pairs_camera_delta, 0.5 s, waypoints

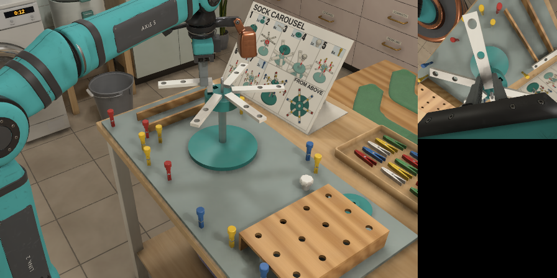R -14 -156 1126, 3 79 61, -9 -60 79, 22. Camera 807, -3 -79 -61

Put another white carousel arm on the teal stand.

position x=+0 y=+10 z=+7 rotation rx=-0.1 ry=-0.8 rz=-0.4 grip=-22
